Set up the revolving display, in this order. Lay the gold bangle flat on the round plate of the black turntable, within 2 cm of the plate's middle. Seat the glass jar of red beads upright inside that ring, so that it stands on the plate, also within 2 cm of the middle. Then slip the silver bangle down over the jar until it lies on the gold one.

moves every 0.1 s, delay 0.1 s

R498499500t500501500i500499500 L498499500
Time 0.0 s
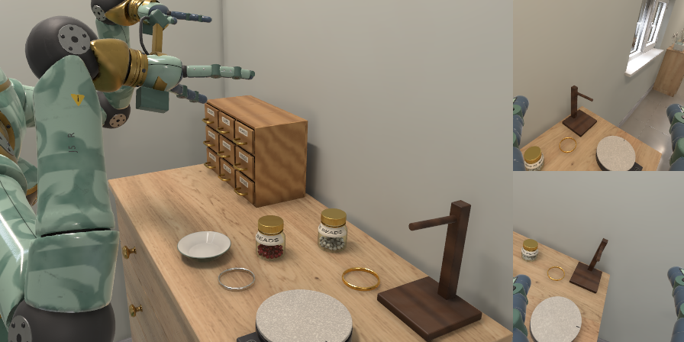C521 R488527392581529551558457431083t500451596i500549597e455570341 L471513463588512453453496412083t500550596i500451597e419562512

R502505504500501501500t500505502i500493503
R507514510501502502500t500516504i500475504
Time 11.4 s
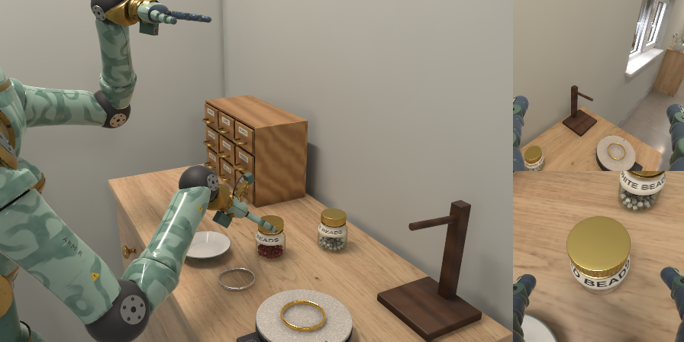C521 R499607464557565550566500425080t500454597i500545597e451602389 L471513464588512453453496412083t500550596i500451597e419562512

R513527511t500514502i500479502
R508520509t500504501i500492501
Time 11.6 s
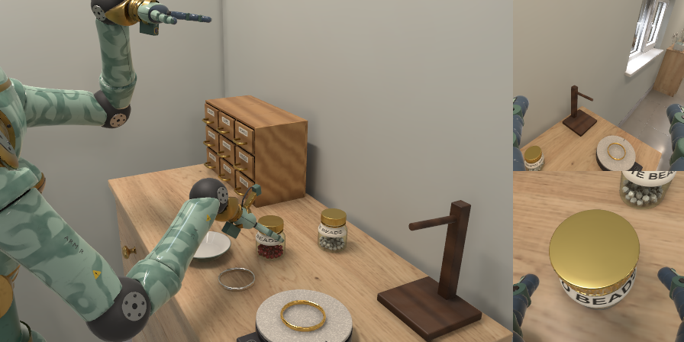C521 R503615468557565550566500425075t500457597i500542597e450602391 L471513464588512453453496412083t500550596i500451597e419562512

R504510504t500515501i500476499
Rt500494498i500511498
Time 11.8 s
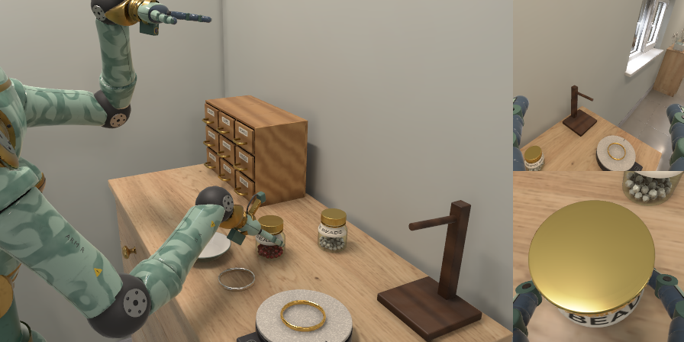C521 R505619469557565550566500425058t500463598i500532598e450602393 L471513464588512453453496412083t500550596i500451597e419562512

Rt500493498i500514498
Rt500499499i500498499
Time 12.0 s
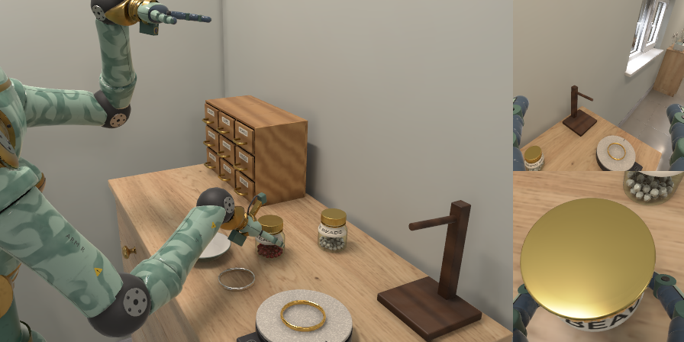C521 R505619469557565550566500425060t500463598i500533598e450602393 L471513464588512453453496412083t500550596i500451597e419562512

Rt500517500i500470495
Rt500531496i500453484
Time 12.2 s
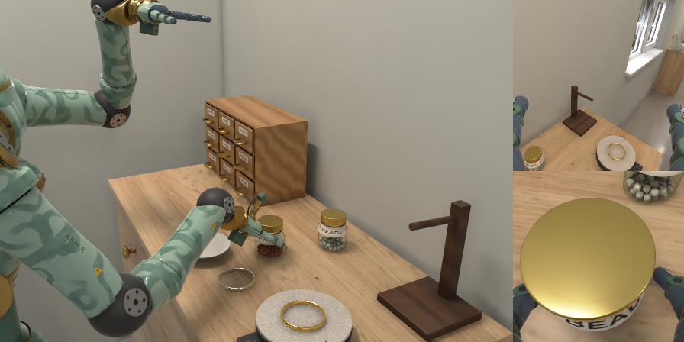C521 R505619469557565550566500425064t500461597i500535598e450602393 L471513464588512453453496412083t500550596i500451597e419562512

Rt500502499i500501499
Rt500515498i500484497
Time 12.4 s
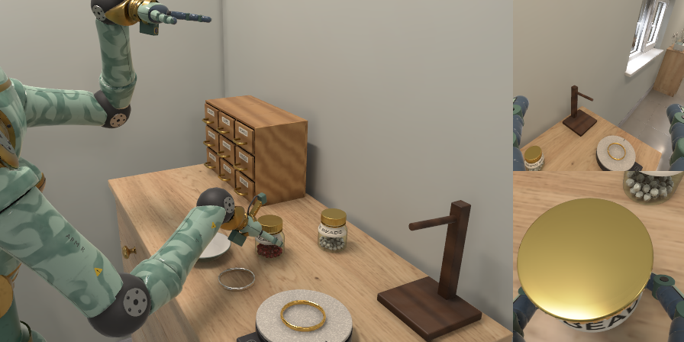C521 R505619469557565550566500425052t500465597i500528597e450602393 L471513464588512453453496412083t500550596i500451597e419562512

Rt500528495i500468489
Rt500534490i500457479
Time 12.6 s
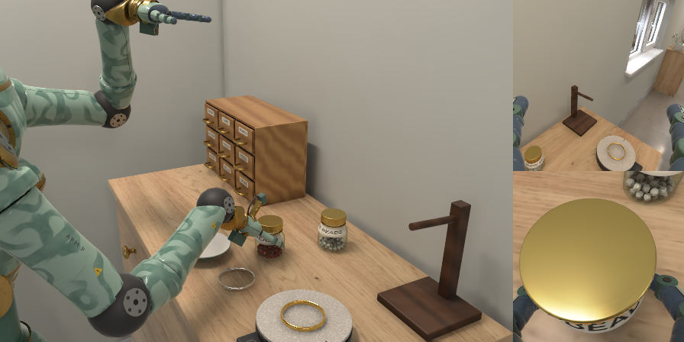C521 R505619469557565550566500425054t500465597i500530597e450602393 L471513464588512453453496412083t500550596i500451597e419562512

Rt500533491
Rt500534490i500455477
hold
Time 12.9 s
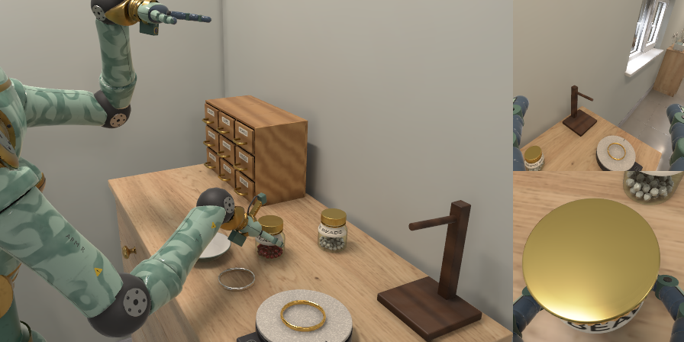C521 R505619469557565550566500425052t500468596i500530597e450602393 L471513464588512453453496412083t500550596i500451597e419562512

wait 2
R499492499
R499483498
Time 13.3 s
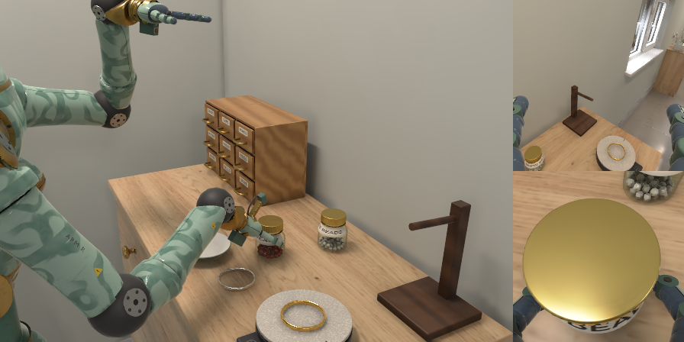C521 R505619469557565550566500425052t500468596i500530597e450602393 L471513464588512453453496412083t500550596i500451597e419562512

R501474491500502500500
R502469480500504500500e509494489
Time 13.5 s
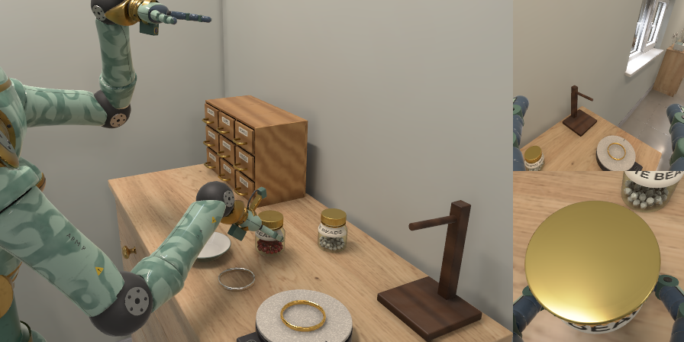C521 R505615469557565550566500425051t500468596i500530597e451602393 L471513464588512453453496412083t500550596i500451597e419562512

R504473466500507500500e507496480
R506480456500511500500e502499474
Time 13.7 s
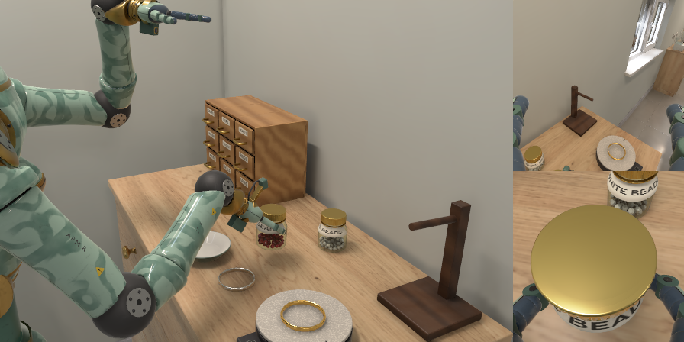C521 R506608464559565548563500422051t500468596i500530597e452601391 L471513464588512453453496412083t500550596i500451597e419562512

R507487450500514500500e498500472
R508491448500515500500
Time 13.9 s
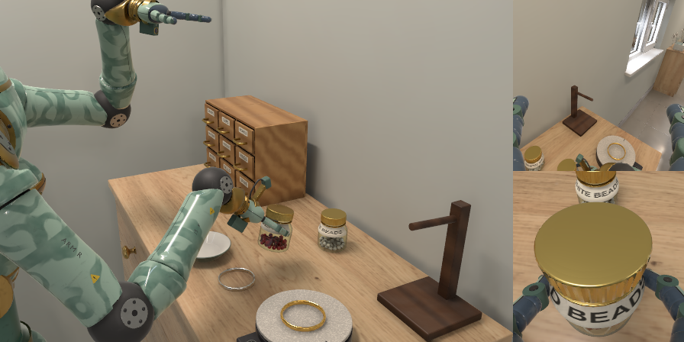C521 R507605454563565542556500417051t500468596i500530597e453601385 L471513464588512453453496412083t500550596i500451597e419562512

R508493448500516500500
R508494448500516500500
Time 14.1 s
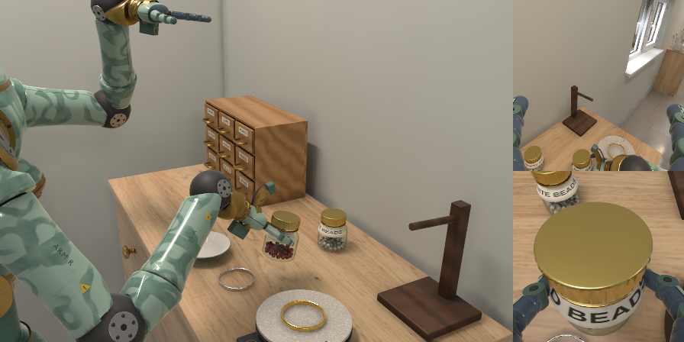C521 R509603442567565535546500411051t500468596i500530597e451601379 L471513463588512453453496412083t500550596i500451597e419562512

R507494448500515500500e494497472
R507494449500514500500e494495472
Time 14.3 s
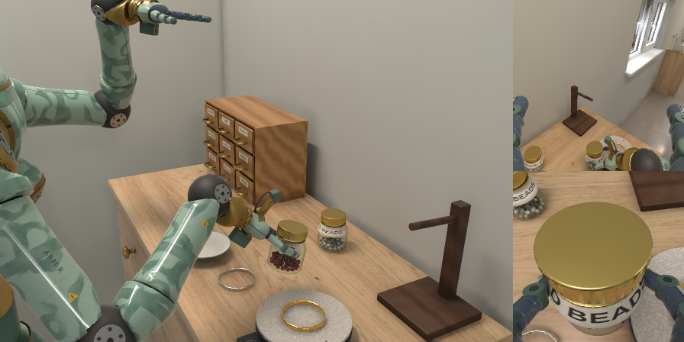C521 R511602434570565529538500408051t500468596i500530597e450601373 L471513463588512453453496412083t500550596i500451597e419562512

R507496451500512500500e493494473
R506499456500510500500e492494475
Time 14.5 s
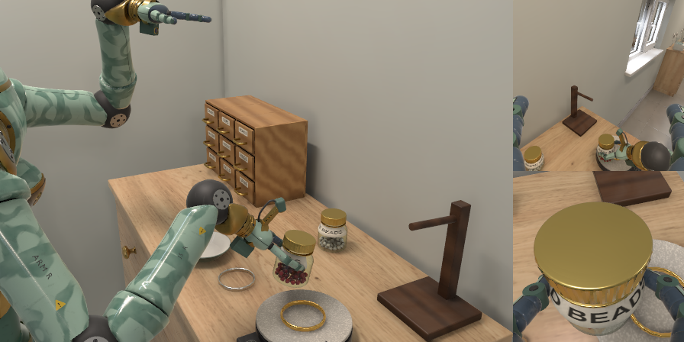C521 R513601420573565520526500403051t500468596i500530597e448600367 L471513463588512453453496412083t500550596i500451597e419562512

R504504468
R502509481
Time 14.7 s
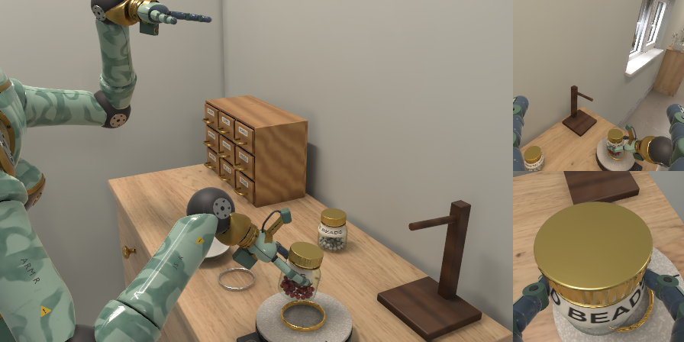C521 R515601411574565515520500402051t500468596i500530597e446599361 L471513463588512453453496412083t500550596i500451597e419562512

R501507491
hold
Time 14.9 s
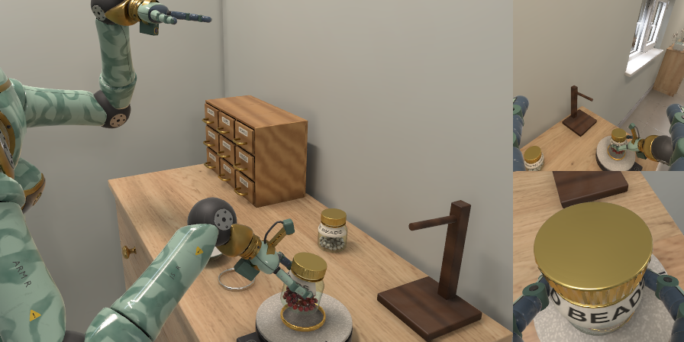C521 R515604408574565515520500402051t500468596i500530597e444598358 L471513463588512453453496412083t500550596i500451597e419562512

hold
hold
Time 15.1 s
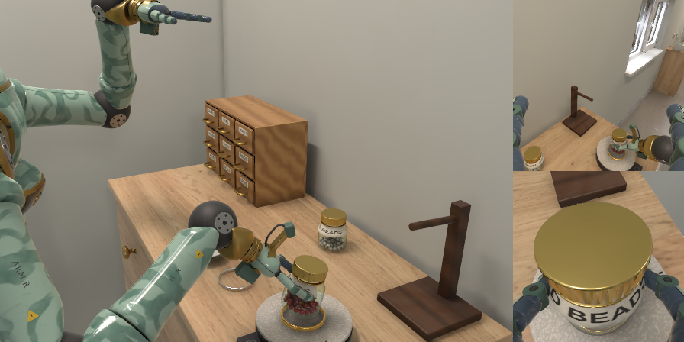C521 R515604408574565515520500402051t500468596i500530597e444598357 L471513463588512453453496412083t500550596i500451597e419562512

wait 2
R498499501
hold
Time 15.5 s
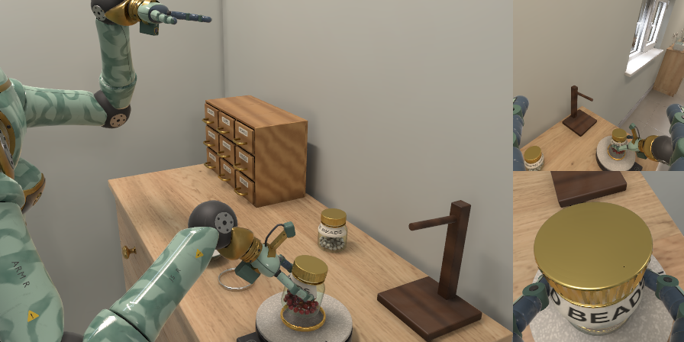C521 R515604408574565515520500402051t500468596i500530597e444598357 L471513463588512453453496412083t500550596i500451597e419562512

R498498501
hold
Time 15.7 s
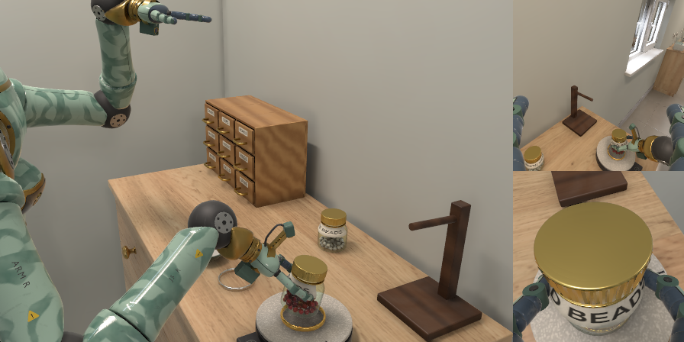C521 R515604408574565515520500402051t500468596i500530597e444598357 L471513463588512453453496412083t500550596i500451597e419562512

hold
R498499500500500496500
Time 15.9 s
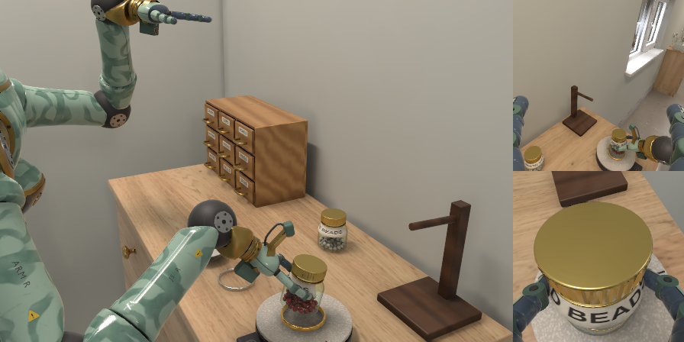C521 R515604408574565515520500402051t500468596i500530597e444598358 L471513463588512453453496412083t500550596i500451597e419562512

R498499500500501492500
R497500500501501490500
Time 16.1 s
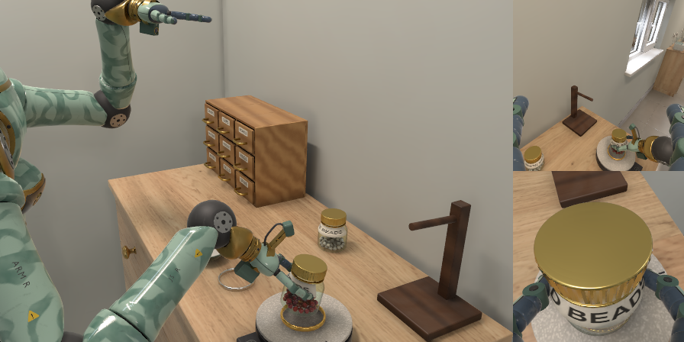C521 R515604408575564515520500402051t500468596i500530597e443599357 L471513463588512453453496412083t500550596i500451597e419562512

R497500500501500490500
R498499499501500490500
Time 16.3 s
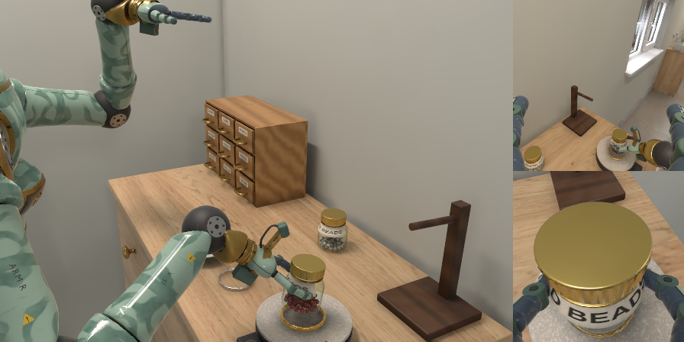C521 R515604408580558515519499402051t500468596i500530597e441600357 L471513463588512453453496412083t500550596i500451597e419562512

R498499500501500491500
R498499500
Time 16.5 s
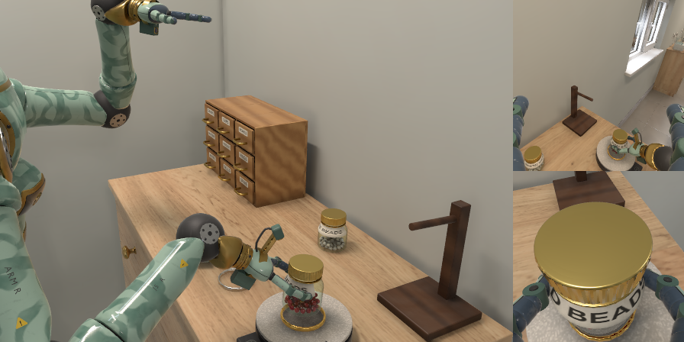C521 R515604408584552515519498402051t500468596i500530597e438601357 L471513463588512453453496412083t500550596i500451597e419562512

R498498500500500498500
hold
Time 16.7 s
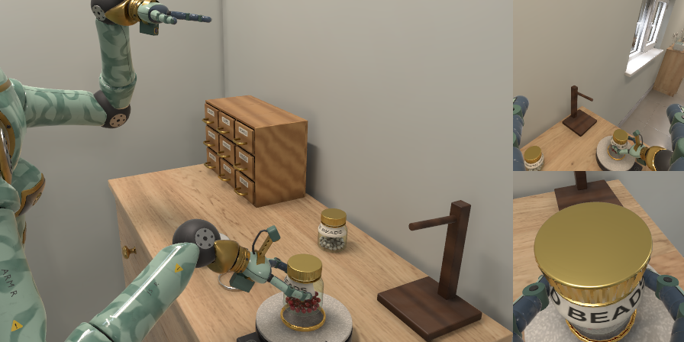C521 R515604408586549516519498402051t500468596i500530597e437601356 L471513463588512453453496412083t500550596i500451597e419562512

R499499500
hold
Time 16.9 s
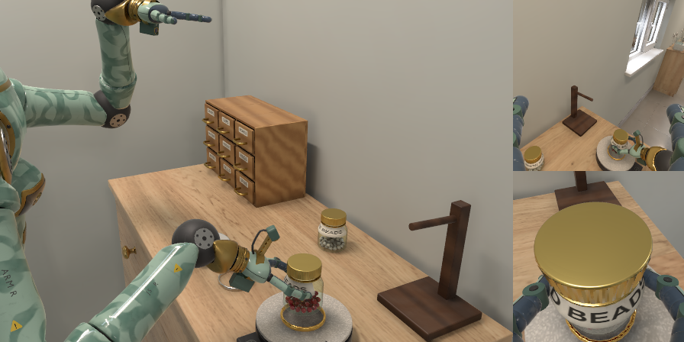C521 R514604408586548515519498402051t500468596i500530597e437601356 L471513463588512453453496412083t500550596i500451597e419562512

R499501500499500504500
R500503500498500508500
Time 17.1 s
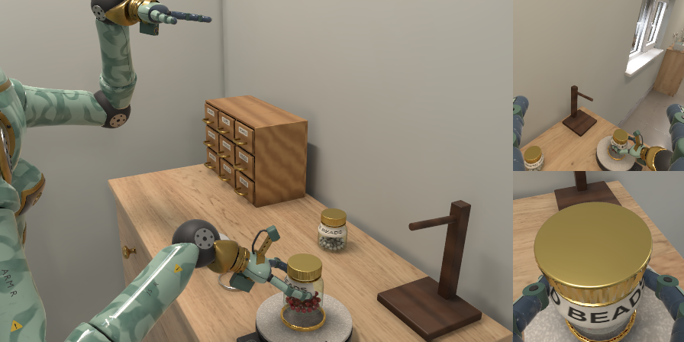C521 R515604408586549515519498402051t500468596i500530597e437601356 L471513463588512453453496412083t500550596i500451597e419562512

R501504500497499511500e514493501
R501504500498499512500e515492502
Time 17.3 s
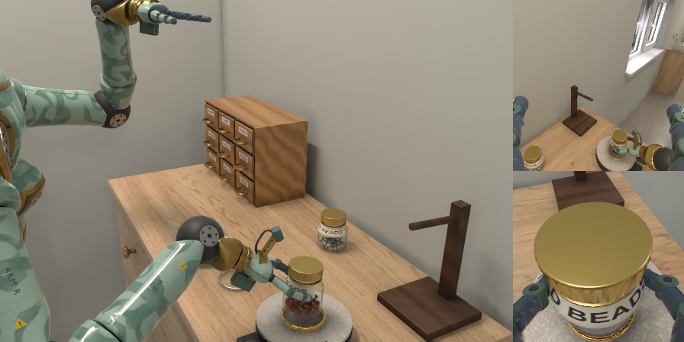C521 R515605408582555515519497402051t500468596i500530597e438601357 L471513463588512453453496412083t500550596i500451597e419562512

R501504500499500508500
R501503500
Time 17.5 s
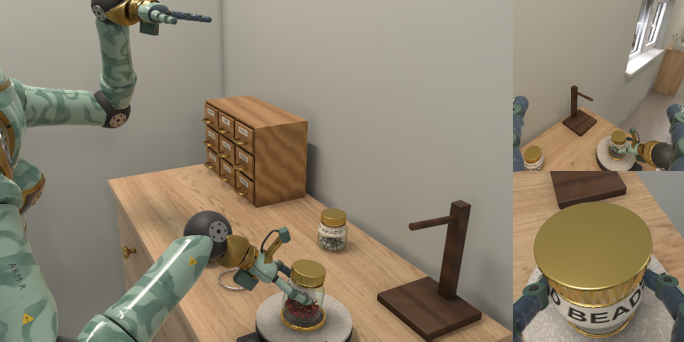C521 R515606408577562514520498402051t500468596i500530597e441599357 L471513463588512453453496412083t500550596i500451597e419562512

R501502500
R503500501
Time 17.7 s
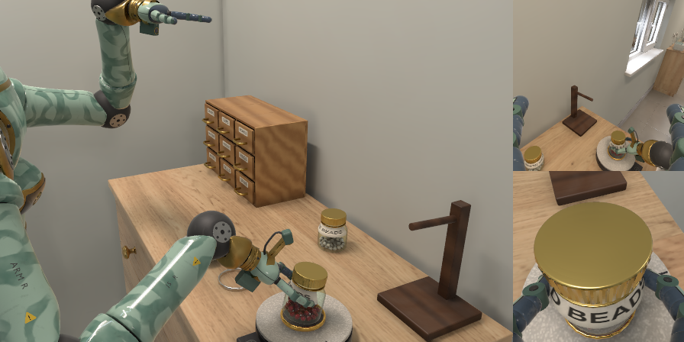C521 R516607408577563514520498402051t500468596i500530597e442599357 L471513463588512453453496412083t500550596i500451597e419562512

R503500501500500498500
R501500501500500496500
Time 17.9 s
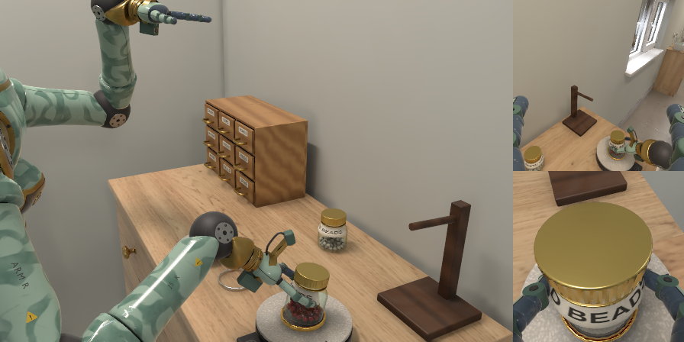C521 R516607408577563514520498402051t500468596i500530597e442599358 L471513463588512453453496412083t500550596i500451597e419562512

R498501500501500493500
R496502500502500490500
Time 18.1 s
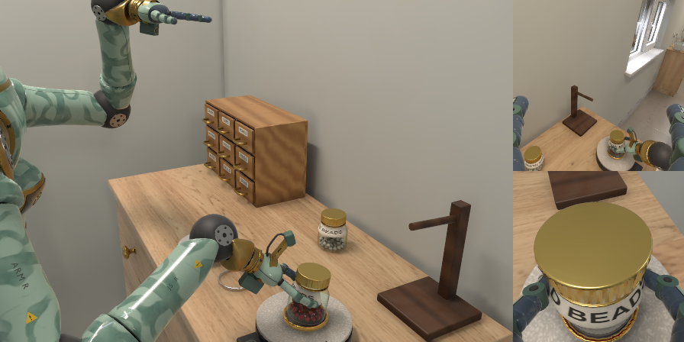C521 R517608408579560514520497402051t500468596i500530597e442599358 L471513463588512453453496412083t500550596i500451597e419562512

R495503499503500488500
R495503499502500488500
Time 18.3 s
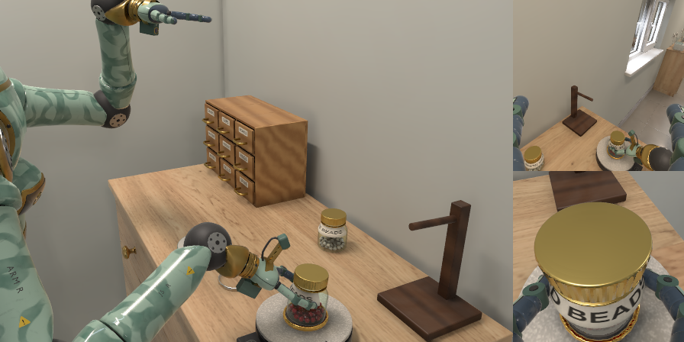C521 R516608408583553515519497402051t500468596i500530597e439601358 L471513463588512453453496412083t500550596i500451597e419562512

R497502500501500493500
R498501500
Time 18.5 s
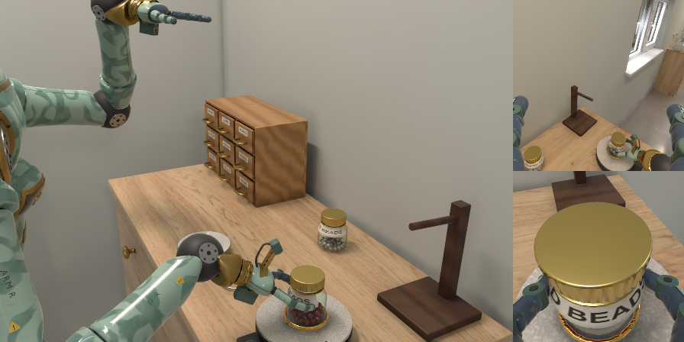C521 R516609408587546516519497402051t500468596i500530597e435602357 L471513463588512453453496412083t500550596i500451597e419562512

hold
hold
